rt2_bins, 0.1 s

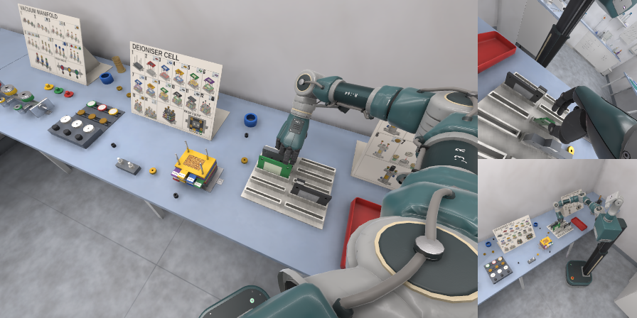R 406 -372 147, 1 -1 -100, -62 78 -1, 23, tips 15 28 124, 23 66 125, 6 66 125, -10 40 66, -22 39 60. Base. Head -27 55. Camera 117 -38 719, 51 -26 -82, -45 -89 0

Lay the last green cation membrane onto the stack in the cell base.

0 128 128 122 128 128 128 194 128 128 128 128 128 128 128 128 128 128 128 128 128 128 128 128 128 128 128 128
